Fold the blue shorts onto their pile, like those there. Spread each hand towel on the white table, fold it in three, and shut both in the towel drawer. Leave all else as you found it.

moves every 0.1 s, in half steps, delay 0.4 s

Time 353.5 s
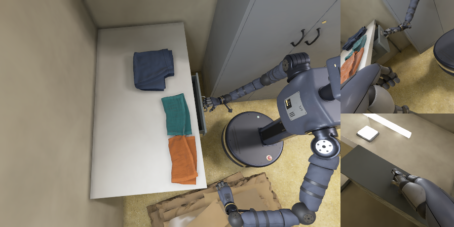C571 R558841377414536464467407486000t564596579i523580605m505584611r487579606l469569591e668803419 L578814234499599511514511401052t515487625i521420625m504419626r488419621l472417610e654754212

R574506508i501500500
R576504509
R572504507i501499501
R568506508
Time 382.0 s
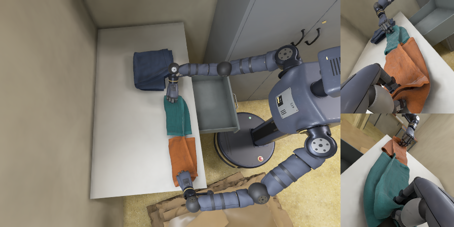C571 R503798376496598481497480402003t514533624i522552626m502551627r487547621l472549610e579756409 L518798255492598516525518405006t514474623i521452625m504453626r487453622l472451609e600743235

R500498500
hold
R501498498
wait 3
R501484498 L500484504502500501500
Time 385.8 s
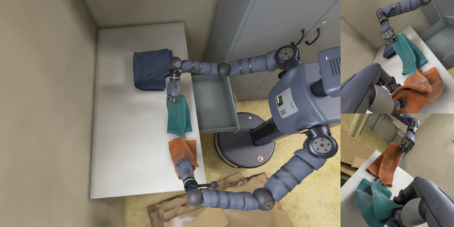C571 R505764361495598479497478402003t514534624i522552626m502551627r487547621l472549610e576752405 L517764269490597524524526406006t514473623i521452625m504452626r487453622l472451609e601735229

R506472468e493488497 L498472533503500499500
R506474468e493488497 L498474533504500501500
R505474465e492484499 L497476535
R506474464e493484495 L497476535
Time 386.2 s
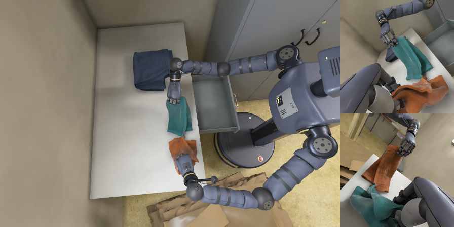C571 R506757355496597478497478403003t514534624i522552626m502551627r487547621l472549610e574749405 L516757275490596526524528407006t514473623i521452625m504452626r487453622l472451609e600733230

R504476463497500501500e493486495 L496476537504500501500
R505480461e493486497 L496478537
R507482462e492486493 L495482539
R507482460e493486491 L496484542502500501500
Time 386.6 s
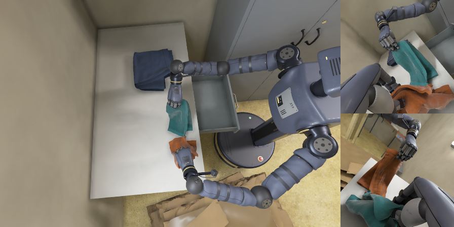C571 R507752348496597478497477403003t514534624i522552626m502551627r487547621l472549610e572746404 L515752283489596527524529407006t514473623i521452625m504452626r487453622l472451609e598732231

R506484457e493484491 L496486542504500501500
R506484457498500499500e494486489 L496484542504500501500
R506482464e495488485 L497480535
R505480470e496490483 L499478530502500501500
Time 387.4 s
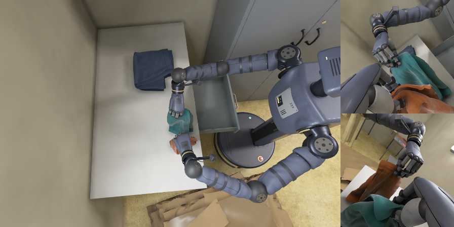C571 R509744331496597476497476403003t514534624i522552626m502551627r487547621l472549610e569739400 L513744299488594531523533408006t514473623i521452625m504452626r487453622l472451609e593730237

R509472493 L505472509
hold
L500498500
hold
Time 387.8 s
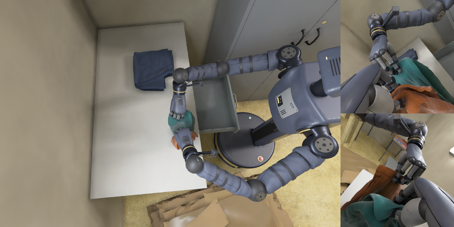C571 R511737326496597476497476403003t514534624i522552626m502551627r487547621l472549610e568736397 L515736304488594532523534409006t514473623i521452625m504452626r487453622l472451609e591728239

hold
R502498501
hold
hold
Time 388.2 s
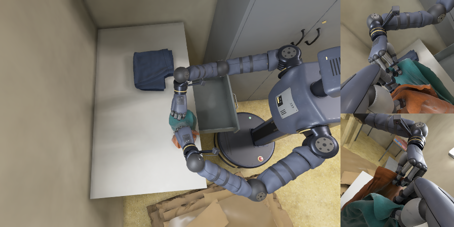C571 R511734326496597476497476403003t514534624i522552626m502551627r487547621l472549610e567734397 L515734305488594532523534409006t514473623i521452625m504452626r487453622l472451609e590727239

hold
hold
hold
hold
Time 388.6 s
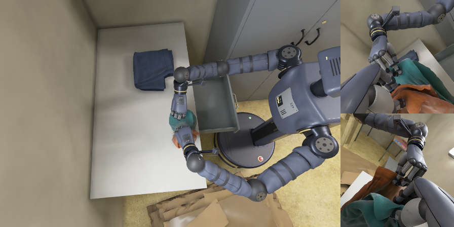C571 R512734326496597476497476403003t514534624i522552626m502551627r487547621l472549610e567734397 L515734305488594532523534409006t514473623i521452625m504452626r487453622l472451609e590727239

hold
hold
hold
hold
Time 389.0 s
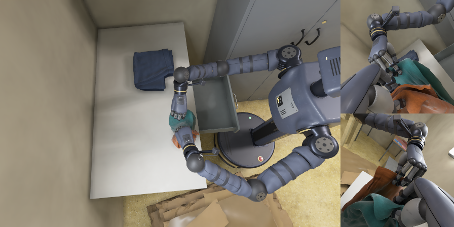C571 R512734326496597476497476403003t514534624i522552626m502551627r487547621l472549610e567734397 L515734305488594532523534409006t514473623i521452625m504452626r487453622l472451609e590727239

hold
hold
hold
hold
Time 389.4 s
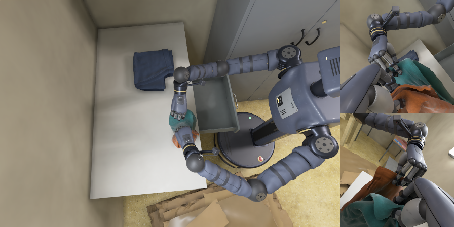C571 R511734326496597476497476403003t514534624i522552626m502551627r487547621l472549610e567734397 L515734305488594532523534409006t514473623i521452625m504452626r487453622l472451609e590727239

hold
hold
hold
hold
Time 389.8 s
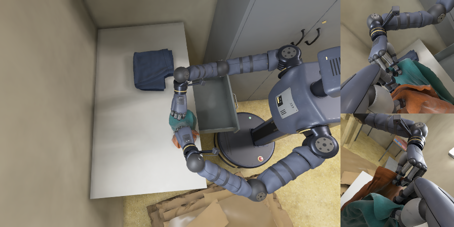C571 R512734326496597476497476403003t514534624i522553626m502551627r487547621l472549610e567734397 L515734305488594532523534409006t514473623i521452625m504452626r487453622l472451609e590727239

hold
hold
hold
hold
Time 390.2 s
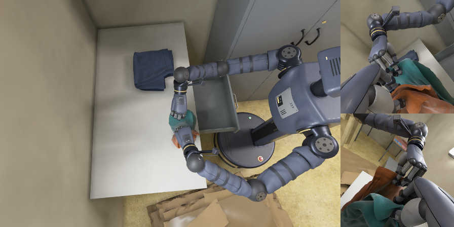C571 R512734326496597476497476403003t514534624i522553626m502551627r487547621l472549610e567734397 L515734305488594532523534409006t514473623i521452625m504452626r487453622l472451609e590727239

hold
hold
hold
hold
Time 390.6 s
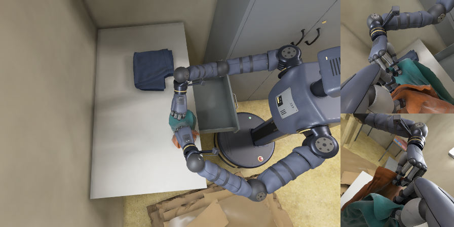C571 R512734326496597476497476403003t514534624i522553626m502551627r487547621l472549610e567734397 L515734305488594532523534409006t514473623i521452625m504452626r487453622l472451609e590727239

hold
R500500500
Re503500499 L502500501e503494499
Re504496500 Le503490497
Re506494502 L500500500e505488498
Re507490505 Le504488500
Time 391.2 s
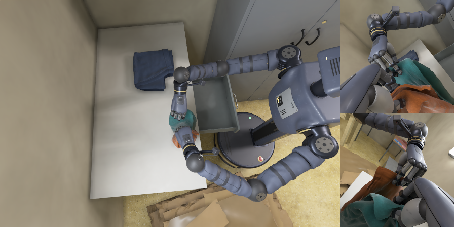C571 R512734326496597476497476403003t514534624i522553626m502551627r487547621l472549610e567734397 L515734305488594532523534409006t514473623i521452625m504452626r487453622l472451609e590727239

Re509488506 Le507484498
Re509486504 Le507484498
Re509486504 Le507484498
Re509486504 Le506484500
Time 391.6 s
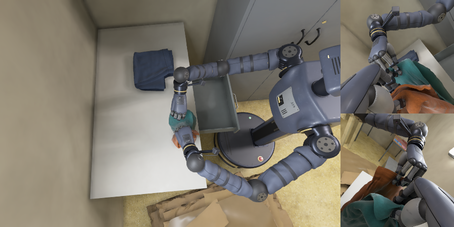C571 R511734326496597476497476403003t514534624i522553626m502551627r487547621l472549610e568733397 L515734305488594532523534409006t514473623i521452625m504452626r487453622l472451609e591725238

Re509486504 Le506482500
Re509484504 Le506482500
Re509484504 Le506482500
Re509484504 Le506482500
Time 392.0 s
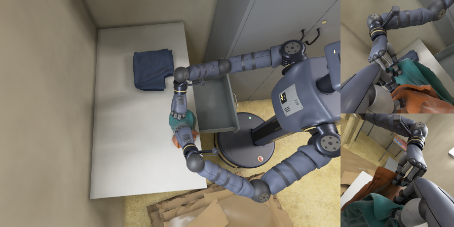C571 R511734326496597476497476403003t514534624i522553626m502551627r487547621l472549610e569730398 L515734305488594532523534409006t514473623i521452625m504452626r487453622l472451609e592721238

Re510484502 Le506482502
Re510482502 Le507480503
Re510480502 Le507478503
Re508484501 L502498501e506482502
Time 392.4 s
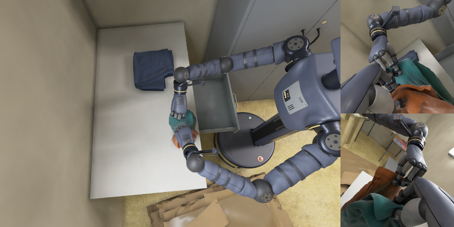C571 R511734326496597476497476403003t514534624i522553626m502551627r487547621l472549610e571727398 L515734305488594532523534409006t514473623i521452625m504452626r487453622l472451609e593718238

R500498500 Le504490501
hold
R500498500
hold
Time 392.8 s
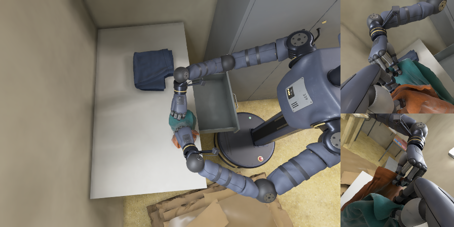C571 R511734326496597476497476403003t514534624i522553626m502551627r487547621l472549610e573723398 L515734305488594532523534409006t514473623i521452625m504452626r487453622l472451609e595713239

hold
hold
hold
R519496506e506508522 L519496507
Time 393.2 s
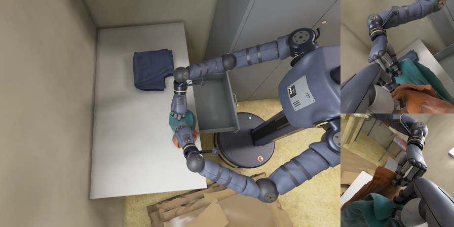C571 R511734326496597476497476403003t514534624i522553626m502551627r487547621l472549610e574721398 L515734305488594532523534409006t514473623i521452625m504452626r487453622l472451609e595712239

R539494511e516520536 L536494517
R549494513 L546494520
R549494513 L546494520501500498500
R547496512 L544494520
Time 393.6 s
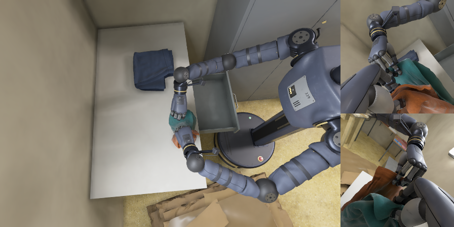C571 R512734326496597476497476403003t514534624i522553626m502551627r487547621l472549610e574721398 L515734305488594532523534409006t514473623i521452625m504452626r487453622l472451609e595712239

R542498512 L542496519
R542498512 L542498519
R544498513 L541498521
R546500514 L543498521
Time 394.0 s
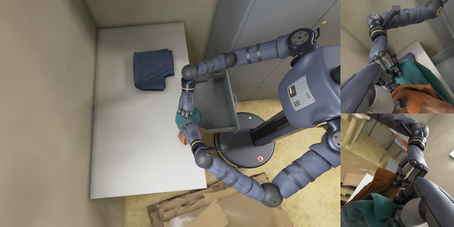C571 R522733329495597476497476403003t514534624i522553626m502551627r487547621l472549610e577726405 L525733309488594532523534409006t514473623i521452625m504452626r487453622l472451609e599714235

R544500513 L543498521
R544500513 L542500519
R544502513 L542502519
R544502513 L544502520e515498484
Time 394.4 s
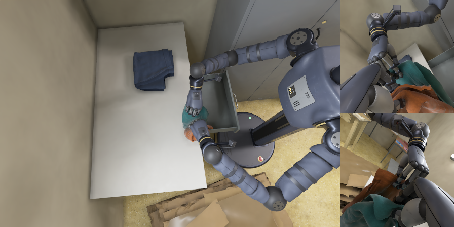C571 R531733331495597476497476403003t514534624i522553626m502551627r487547621l472549610e581730411 L533733313488594532524534409006t514473623i521452625m504452626r487453622l472451609e603715231

R542502512 L544500520
R542504512 L541500521
R542504514 L541504521
R544506515 L541504521
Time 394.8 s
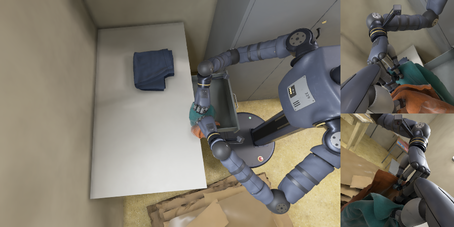C571 R541733334496597476497476403003t514534624i522553626m502551627r487547621l472549610e586734416 L543733318488594532523534409006t514473623i521452625m504452626r487453622l472451609e607717228

R540506514 L539504520
R525502508 L525502512
hold
L501500498
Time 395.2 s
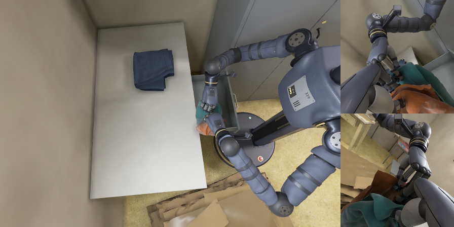C571 R550734337496597476497476403003t514534624i522553626m502551627r487547621l472549610e591737421 L552734322488594532523534409006t514473623i521452625m504452626r487453622l472451609e610717226

hold
hold
hold
R502500501 L502498501500498500500
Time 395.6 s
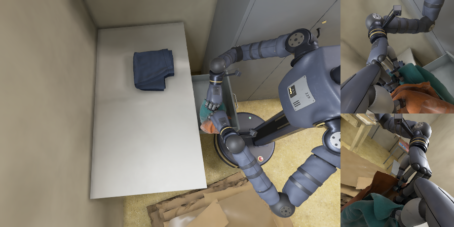C571 R554735338496597476497476403003t514534624i522553626m502551627r487547621l472549610e594739424 L556734324488594532523534409006t514473623i521452625m504452626r487453622l472451609e611717225

hold
hold
hold
hold
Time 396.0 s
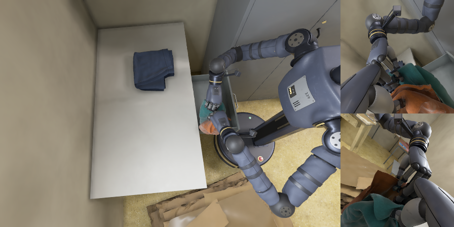C571 R554735338496597476497476403003t514534624i522553626m502551627r487547621l472549610e594739424 L556734324488594532524534409006t514473623i521452625m504452626r487453622l472451609e611717225

hold
hold
hold
R499498497 L501498498 B500500499
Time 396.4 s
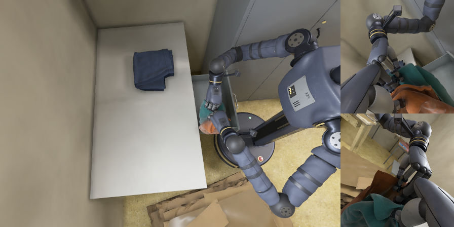C571 R554735338496597476497476403003t514534624i522553626m502551627r487547621l472549610e594739424 L556734324488594532524534409006t514473623i521452625m504452626r487453622l472451609e611717225

R498498495 L498498495 B499500495
R497500492 L496500494500498500500 B497500491
R495500496 L497500497 B497500489
R496498499499498502500 L499498497 B498500491
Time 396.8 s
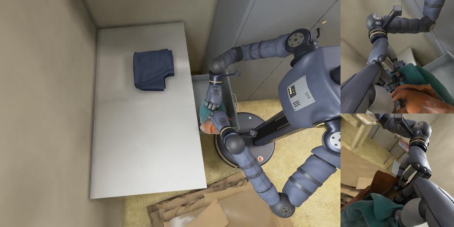C571 R554735338496597476497476403003t514534624i522553626m502551627r487547621l472549610e594739424 L556734324488594532524534409006t514473623i521452625m504452626r487453622l472451609e611717225

R498498495 L500498496
R498500488498498499500 L498500488500498500500 B499500498
R498500484501496498500 L500500485500496500500 B499500498
R499498487 L501500487 B499500496
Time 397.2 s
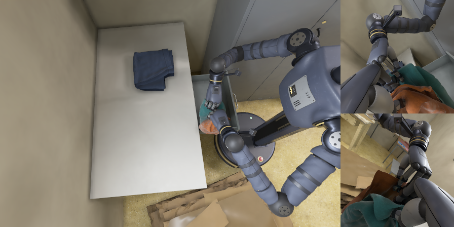C571 R554735340495597476495476403003t514534624i522553626m502551627r487547621l472549610e596739425 L556734326489594532523534409006t514473623i521452625m504452626r487453622l472451609e610717226

R499498491500498500500 L501498492500498500500 B499500495
R498500495 L498498493500498500500 B498500493
R496500494500498500500 L497498492500498500500 B497500491
R496498490 L497500490500498500500 B497500490
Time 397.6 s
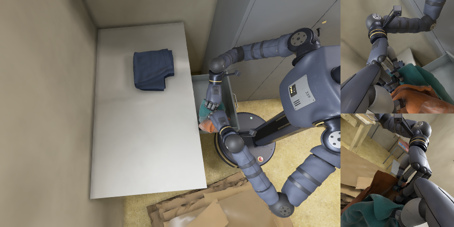C571 R554735338496597476497476403003t514534624i522553626m502551627r487547621l472549610e596738424 L556734324488594532524534409006t514473623i521452625m504452626r487453622l472451609e611717225

R497498486500496500500 L498500488500496500500 B497500489
R496500483 L497500486500496500500 B497500488
R492500482500496500500 L496498483500496500500 B497500486
R492498482499496502500 L495498481500496500500 B496500485
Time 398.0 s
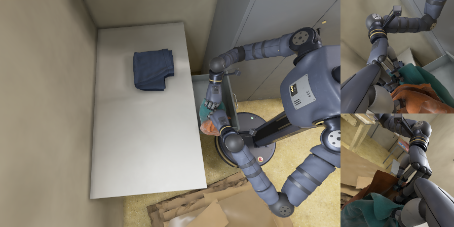C571 R554735340496597476496476403003t514534624i522553626m502551627r487547621l472549610e597738424 L556734325489594532523534409006t514473623i521452625m504452626r487453622l472451609e610716225

R493498480500494500500 L495500479500494500500 B496500485
R494500478500494500500 L496500477500494500500 B496500484
R492500476500494500500 L497498475500494500500 B495500483
R491500475500496500500 L494500476502494501500 B495500481
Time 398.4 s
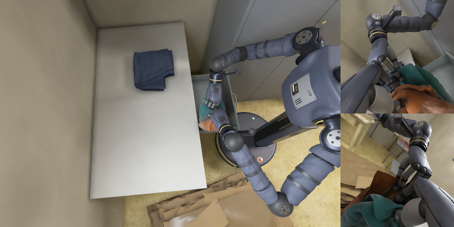C571 R554735340495597476495476403003t514534624i522553626m502551627r487547621l472549610e599737423 L556734326489594532522534408006t514473623i521452625m504452626r487453622l472451609e609716226

R492498477500496500500 L494500478500494500500 B496500480
R492498476497494501500e489498472 L494498476500494500500 B497500480
R491500475498494499500 L493498474500494500500 B497500479
R489500472500494500500 L495500474500494500500 B497500478
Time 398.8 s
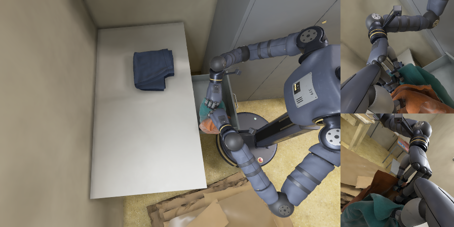C571 R554735341495597476495476403003t514534624i522553626m502551627r487547621l472549610e602736423 L556734327489594532522534409006t514473623i521452625m504452626r487453622l472451609e609715226

R491498475500494500500 L495500474500494500500 B497500476
R492498476500494500500 L494500476500494500500 B498500475
R492500477500494500500 L494500478500494500500 B498500474
R492500477499494502500 L494500478500494500500 B498501473
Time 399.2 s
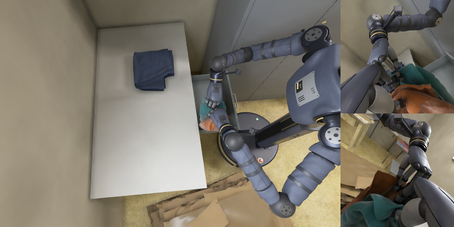C571 R554735341496597475495475403003t514534624i522553626m502551627r487547621l472549610e605735420 L556734327489594532522534409006t514473623i521451625m504452626r487453622l472451609e610713226

R491500479 L495498479500496500500 B499501472
R494498478500496500500 L497498480500496500500 B500501472
R493498480500496500500 L497500480500496500500 B500501470
R492500482500496500500 L497500481500496500500 B501501469
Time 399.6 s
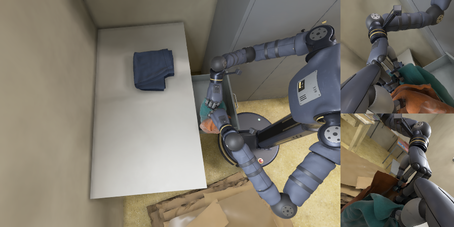C571 R555735341496597476495475403003t514534624i522553626m502551627r487547621l472549610e608733419 L557734327489594532522534409006t514473623i521452625m504452626r487453622l472451609e610712225

R494500483500496500500 L496500483500496500500 B501501470
R496498483500496500500 L495500485500496500500 B502501471
R496498483500496500500 L496500483500496500500 B502502472
R496500483500496500500 L498498482500496500500 B503502473
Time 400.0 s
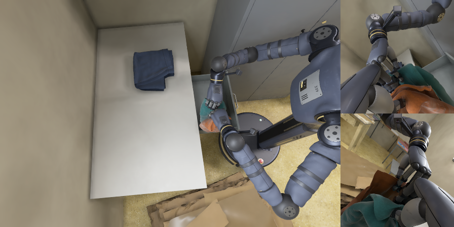C571 R555735340495597475495475403003t514534624i522553626m502551627r487547621l472549610e610732417 L557734326489594532522534409006t514473623i521452625m504452626r487453622l472451609e611710225

R497500486 L500500485500496500500 B503502474
R499500487500498500500 L500500489 B503502475
R499500491 L499500491500498500500 B503502476
R498498493500498500500 L499498491
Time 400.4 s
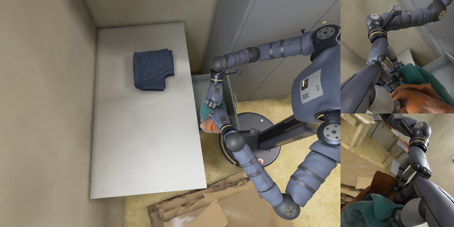C571 R555735340495597475496475403003t514534624i522553626m502551627r487547621l472549610e611730416 L557734326489594532522534409006t514473623i521452625m504452626r487453622l472451609e611709225

R498498493 L501498492
R499500491500498500500 L501500492500498500500
R500500494
hold
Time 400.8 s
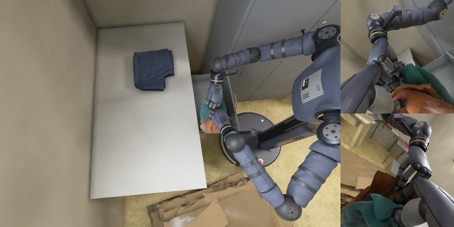C571 R555735340495597476496475403003t514534624i522553626m502551627r487547621l472549610e612730416 L557734325488594532523534409006t514473623i521452625m504452626r487453622l472451609e612708224

L501498498
R500500500
hold
hold
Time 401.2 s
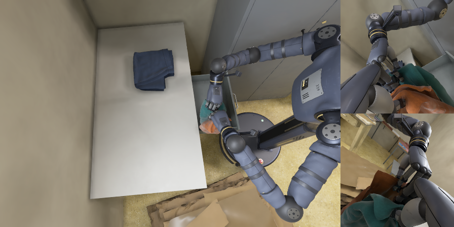C571 R555735338496597476497475403003t514534624i522553626m502551627r487547621l472549610e612729415 L557734324488594532524534409006t514473623i521452625m504452626r487453622l472451609e612707223

B500500500
hold
hold
R499500502 L499500502
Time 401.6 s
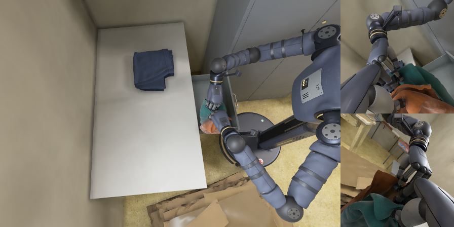C571 R555735338495597476497475403003t514534624i522553626m502551627r487547621l472549610e611729415 L557734324488594532524534409006t514473623i521452625m504452626r487453622l472451609e612707223

R500498504 L500500504
R502498505500502500500
hold
R500500500500500500500
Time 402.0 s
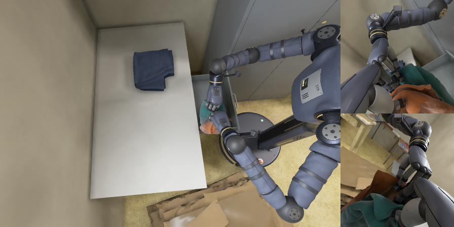C571 R554735338496597476497475403003t514534624i522553626m502551627r487547621l472549610e611729414 L557734323488594532524534409006t514473623i521452625m504452626r487453622l472451609e613707223

hold
hold
B500500500
hold
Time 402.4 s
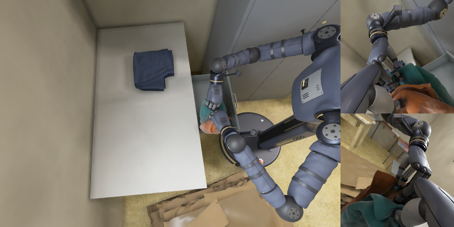C571 R555735339495597476496475403003t514534624i522553626m502551627r487547621l472549610e611729415 L557734324488594532524534409006t514473623i521452625m504452626r487453622l472451609e612707223

hold
hold
hold
hold
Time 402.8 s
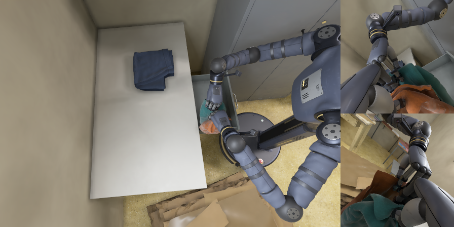C571 R555735339495597476497475403003t514534624i522553626m502551627r487547621l472549610e611729415 L557734324488594532524534409006t514473623i521452625m504452626r487453622l472451609e612707223

hold
hold
hold
hold
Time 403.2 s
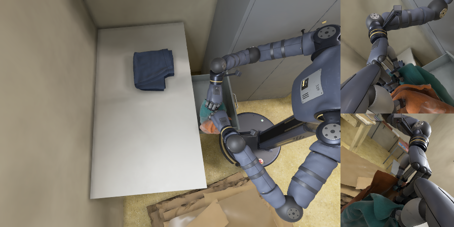C571 R555735339495597476497475403003t514534624i522553626m502551627r487547621l472549610e611729415 L557734324488594532524534409006t514473623i521452625m504452626r487453622l472451609e612707223

hold
hold
hold
hold
